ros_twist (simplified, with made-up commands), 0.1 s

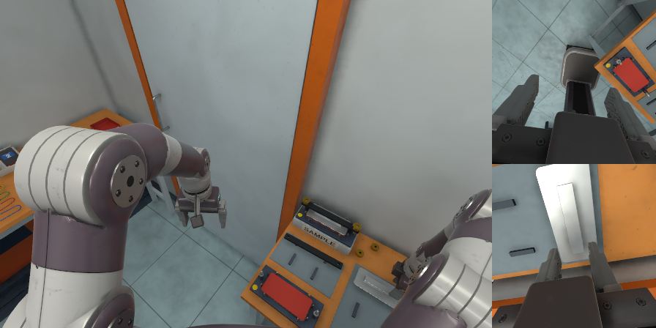R 332 -464 75, 0 0 -100, 84 -55 0, 40. L 390 136 326, 0 0 -100, 0 -100 0, 94. Base. Camera 25 2 902, 72 4 -69, 5 -100 0

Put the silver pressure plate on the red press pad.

right_twist: {linear: {x: 0.036, y: 0.043, z: -0.031}, angular: {x: 0.00, y: 0.00, z: 0.00}}
right_gripper: {position: 0.040}
left_twist: {linear: {x: 0.000, y: 0.000, z: 0.000}, angular: {x: 0.00, y: 0.00, z: 0.00}}
left_gripper: {position: 0.094}
cmd_vel: {linear: {x: 0.000, y: 0.000}, angular: {z: 0.00}}
